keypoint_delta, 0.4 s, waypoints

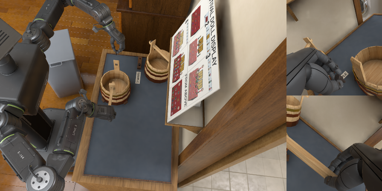R -98 983 412, 7 98 17, 100 -8 3, 8, tips 13 27 105, 18 48 105, 4 46 106, -10 46 102, -24 43 92. L -78 946 753, -9 97 -25, -94 0 33, 7, tips 12 -29 104, 20 -49 105, 5 -49 105, -8 -35 51, -18 -33 47. Base. Camera 1183, 6 89 46, 100 -6 0

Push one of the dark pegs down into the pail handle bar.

R505500565506499501490500501t501509498i500495498m499496498r500500500l500500500 L500500500507500498493500503t501496499i499502499m500501499r500500500l500500501 B500500500
